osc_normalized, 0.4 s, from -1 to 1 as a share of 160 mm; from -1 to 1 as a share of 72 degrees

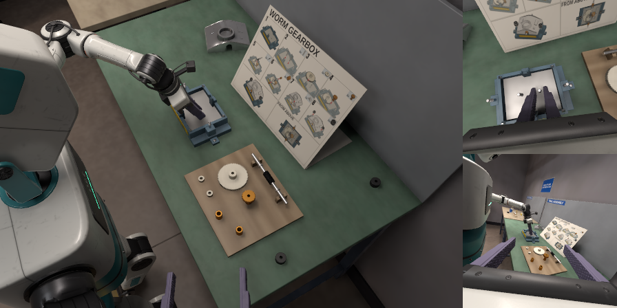R 279 -266 234, 47 87 -12, 88 -45 14, 128. L 496 258 43, 42 -3 -91, -6 -100 0, 19. Base. Camera 250 -445 936, 25 48 -84, 88 -48 -2

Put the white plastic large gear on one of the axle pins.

[0.000, 0.000, 0.000, 0.000, 0.000, 0.000, -1.00, -0.003, 0.000, 0.078, 0.000, 0.000, 0.000, 0.65, 0.000, 0.000, 0.000]
